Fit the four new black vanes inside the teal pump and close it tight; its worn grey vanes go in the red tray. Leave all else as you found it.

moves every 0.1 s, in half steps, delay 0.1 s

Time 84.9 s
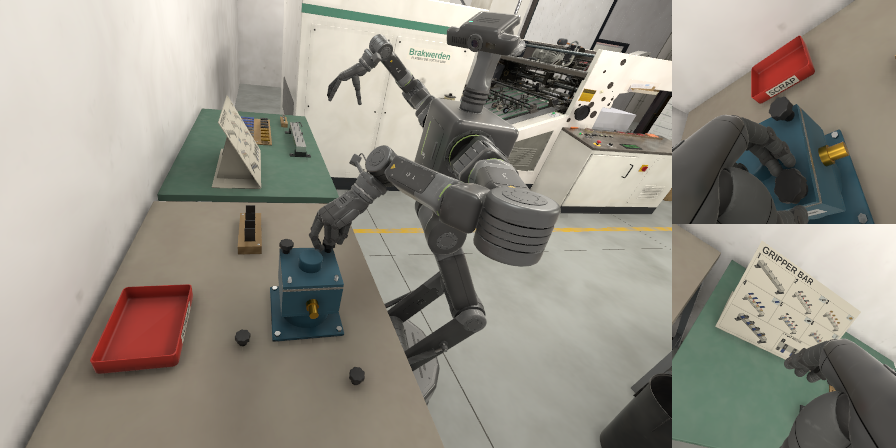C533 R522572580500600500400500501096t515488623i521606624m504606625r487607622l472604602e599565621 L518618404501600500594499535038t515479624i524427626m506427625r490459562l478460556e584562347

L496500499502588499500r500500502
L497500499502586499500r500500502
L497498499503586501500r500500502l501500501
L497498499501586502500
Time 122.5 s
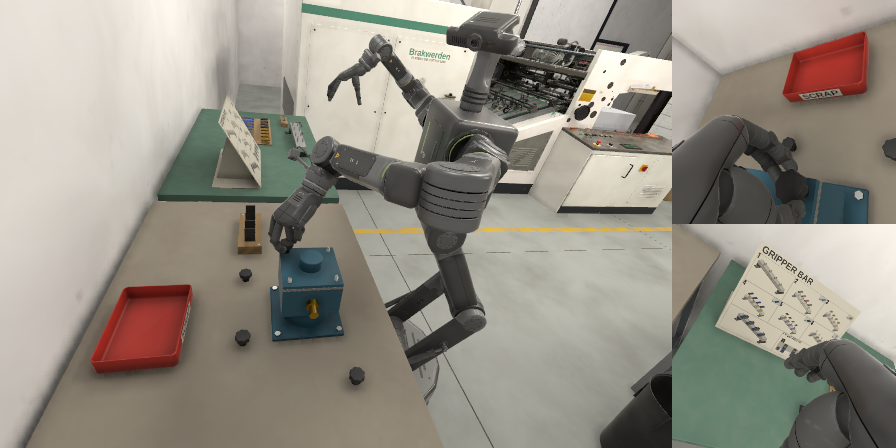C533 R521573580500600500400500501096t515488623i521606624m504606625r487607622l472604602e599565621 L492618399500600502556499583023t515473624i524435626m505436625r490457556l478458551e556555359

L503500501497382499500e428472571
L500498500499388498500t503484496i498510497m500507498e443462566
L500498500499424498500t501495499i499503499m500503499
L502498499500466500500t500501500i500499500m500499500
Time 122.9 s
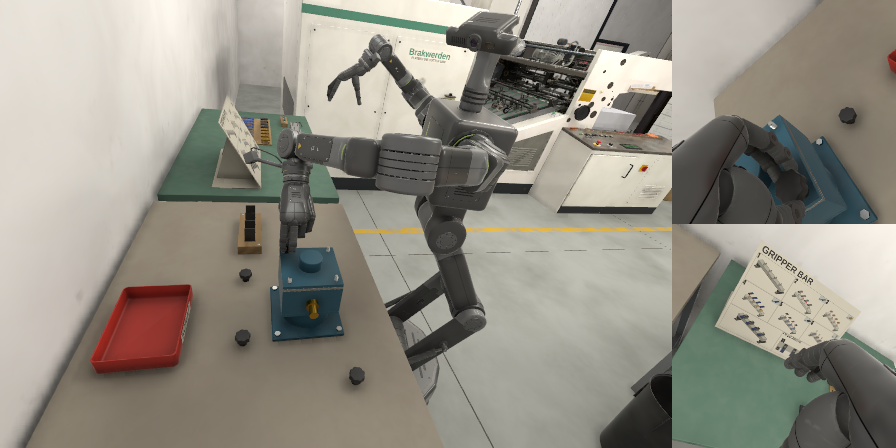C533 R521573580500600500400500501096t515488623i521606624m504606625r487607622l472604602e599565621 L492618399500600501473499596024t515474624i524435626m505436625r490457556l478458551e541550373

L502498499500494500500t500501500i500499500
L501500497500516500500t500502500i500499500m500499500
L501500497500558500500t501502500i500498500m500498500e520486483
L501498497500596500500t501505500i500493500m500494500r500501501l500501501
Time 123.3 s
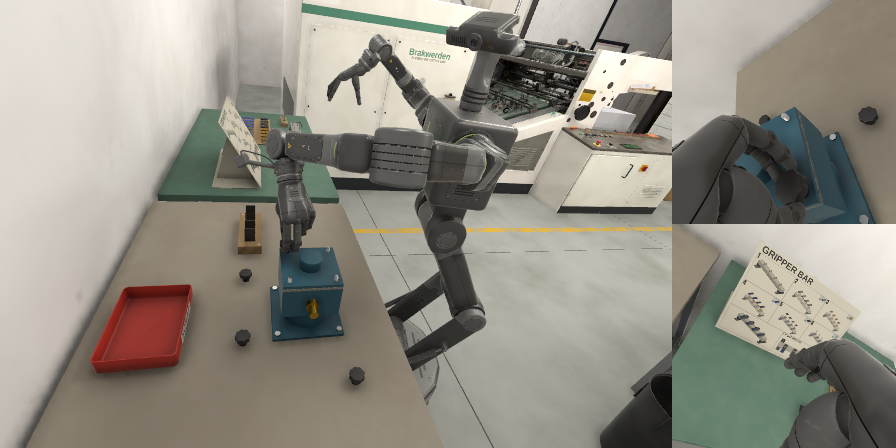C533 R521573580500600500400500501096t515488623i521606624m504606625r487607622l472604602e599564621 L492618399500600500463500593028t514476624i524433626m505434625r490457556l478458551e540550374

L502498499500614500500i500495500m500494500r500501502
L502498499500618500500t500502500m501496500r500502506l501502505e574500435
L501498497500618500500r500501504l501501504
L502498499503618501500t500499500r500501506
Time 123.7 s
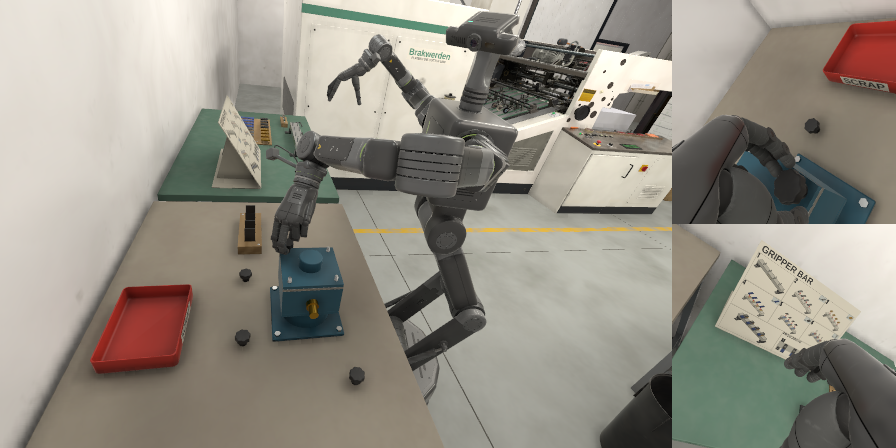C533 R521573580500600500400500501096t515488623i521606624m504606625r487607622l472604602e599565621 L492618399500600500540500592038t515480624i524427626m506428626r490458558l478460553e551548364

L502500499503614501500r500501505l500500502
L501498497501610502500i500500499r500501503
L499498498501600502500r500500502l500500502
L497498499501588502500
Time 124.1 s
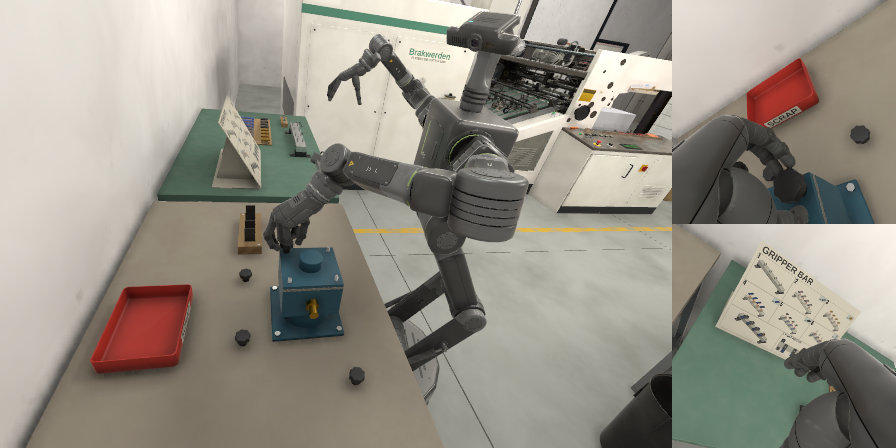C533 R521573580500600500400500501096t515488623i521606624m504606625r487607622l472604602e599565621 L493618399501600500595499530037t515479624i524427626m506427626r490460565l478461557e572556351

L497500499500582500500l501500502
L497500497500578500500
L497498497502576499500
L499498498502574499500l500500501
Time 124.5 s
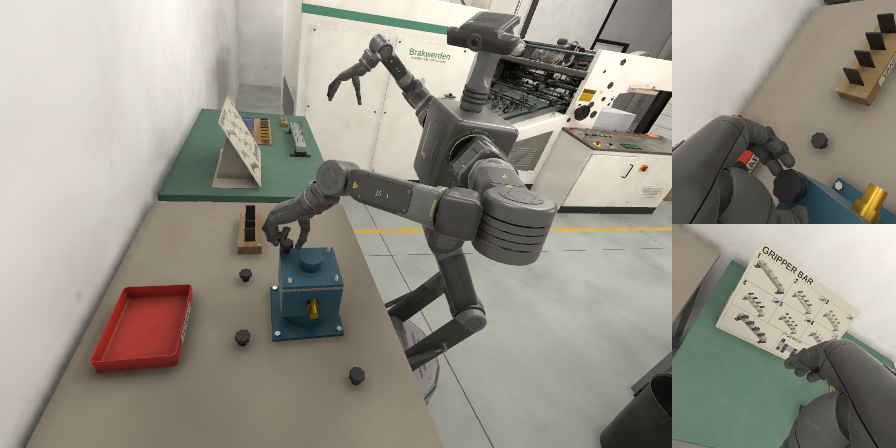C533 R521573580500600500400500501096t515488623i521606624m504606625r487607622l472604602e599565621 L493618399501600499595499468037t515479624i524427625m506427626r490460566l479461559e580560348

L500500500501576502500
L500500500501580502500
L500500500500582500500
L498498501500594500500
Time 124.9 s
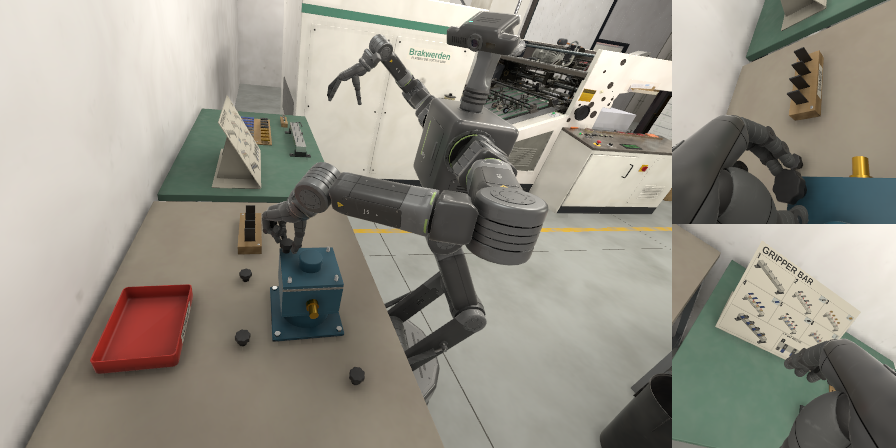C533 R521573580500600500400500501096t515488623i521606624m504606625r487607622l472604602e599565621 L493618399500600500568500427037t515479624i524427625m506427626r490460566l478461559e576560349

L498498501500606500500
L499500503500614500500
L501500502500616500500
L501500502500618500500e411494564
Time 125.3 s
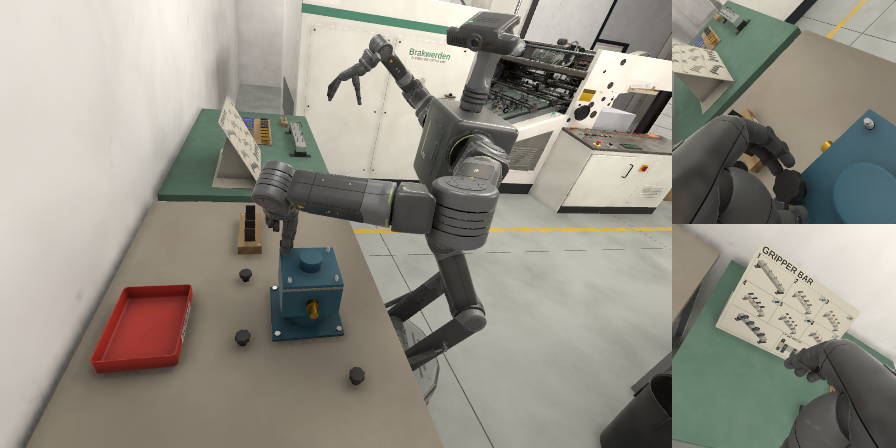C533 R521573579500600500400500501096t515488623i521606624m504606625r487607622l472604602e599565621 L492618399500600500491500400037t515479624i524427625m506427626r490460566l478461560e560561356

L500498500498620501500t500499500m500502500
L500498500498620501500t500495500i500504500m500506500
L502500499497618499500e443492560
L501498497497584499500t500496500i500504500m500506500
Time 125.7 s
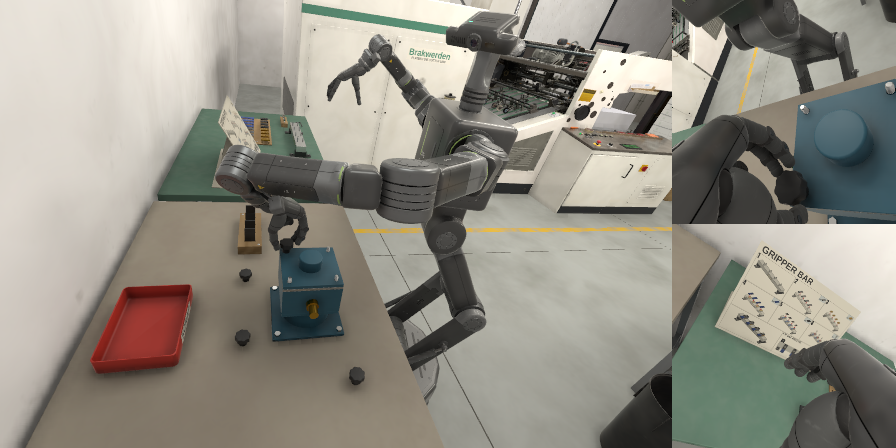C533 R521573580500600500400500501096t515488623i521606624m504606625r487607622l472604602e599565621 L492618399499600501418500443034t515478624i524428625m506430626r490460566l478461560e542561370

L501496497496536501500t500501500i500504500m500506500
Lm500506500
L503498495498502501500i500504500m500500499
Lt500493499i500501500m500504498
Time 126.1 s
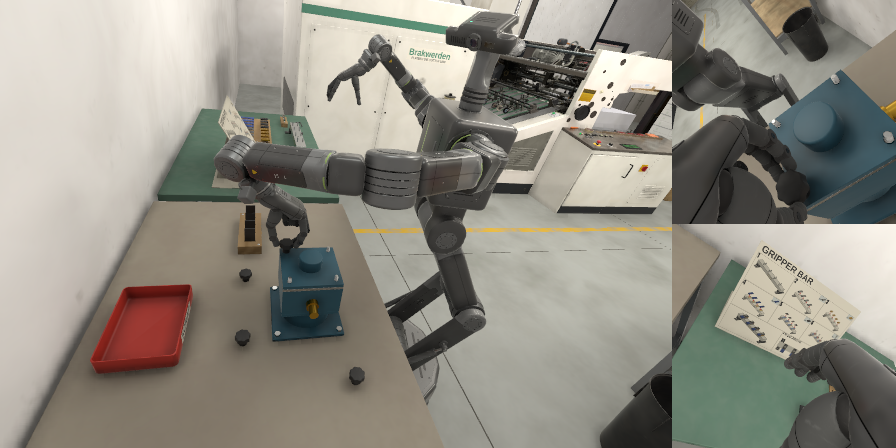C533 R521573580500600500400500501096t515488623i521606624m504606625r487607622l472604602e599565621 L492618399500600500402500478028t515477625i524433625m506435626r490460566l478461560e538559374

L501500496500498500500t501484497i499504499m500507497r500500497l501500498
L501500497500464500500t502478494i499508498m499512496
L501500497500416500500i499508497r500500497l501500497
L501500497500388500500t501486496i499506498m500509496r500500497e553502448
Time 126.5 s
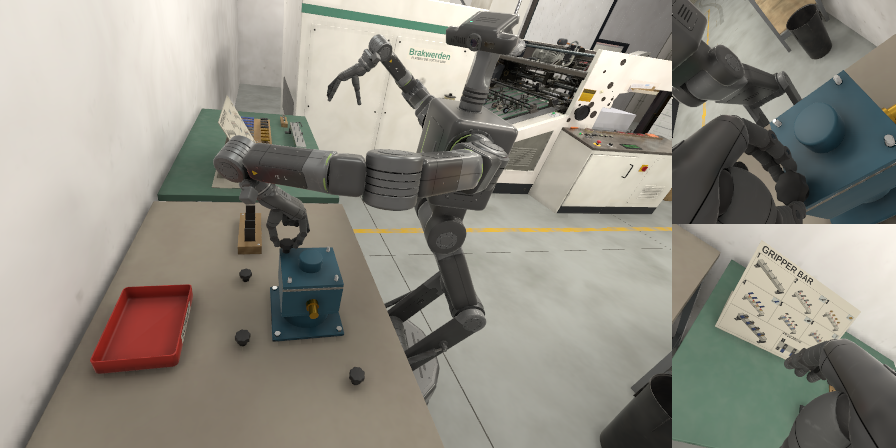C533 R521573580500600500400500501096t515488623i521606624m504606625r487607622l472604602e599565621 L492618399500600500405500469024t515474624i524434625m506436626r490460564l479461558e539560373

L503500497500382500500t501484496i499507498m500510496l501500498
L503500497500382500500t502482495i499508498m500511496r500500497l500500498
L503498497501382502500t502480494m499512495l500500498e594504433
L503500497501382502500t503480494r500499497l500500498
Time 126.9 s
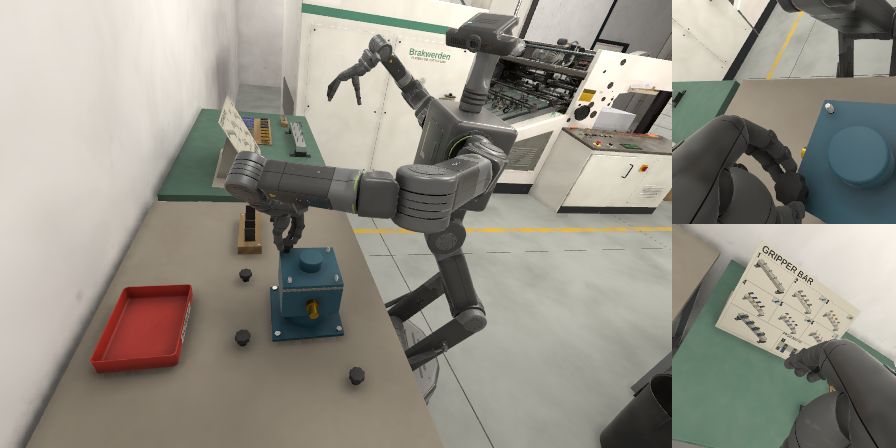C533 R521573580500600500400500501096t515488623i521606624m504606625r487607622l472604602e599565621 L492618399501600499461499408024t514474624i524435625m506436625r490460561l479460555e552561361

L503500497501384502500m500512495r500499497l500499498
L503498497501394502500l500499498e587502462
L504498499501406502500
L502500499500414500500r500499499l500499499
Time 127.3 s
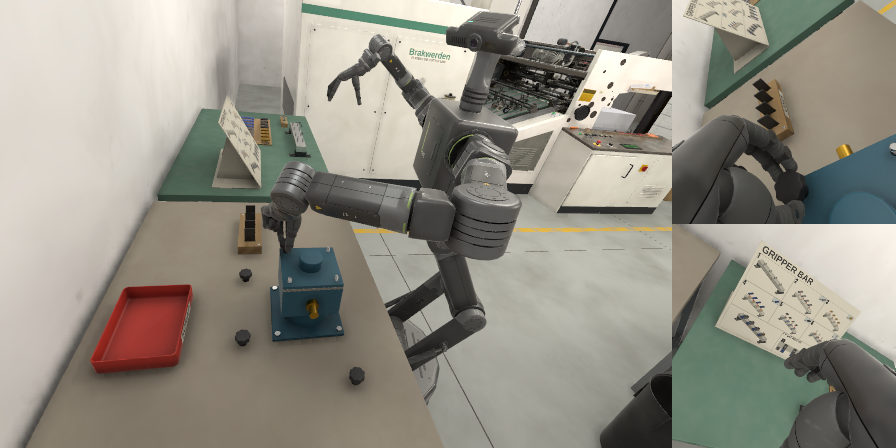C533 R521573580500600500400500501096t515488623i521606624m504606625r487607622l472604602e599565621 L492618399500600499543499409024t514473624i524434625m506435625r490459557l478460552e571561351

L502500499500420500500
L504498499500422500500
L504500501500424500500i498509497r499499499l500499499
L503500501498422501500
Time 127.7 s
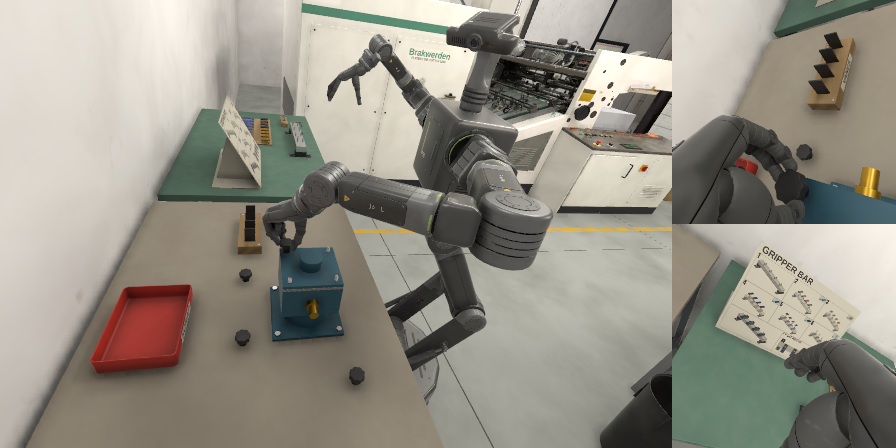C533 R521573580500600500400500501096t515488623i521606624m504606625r487607622l472604602e599565621 L492618399501600500587499451024t515473624i524434625m507435625r490458557l478459552e580562348

L503500501498418501500
L503500501498416501500e466484511
L503500501500408500500
L503498501499398498500
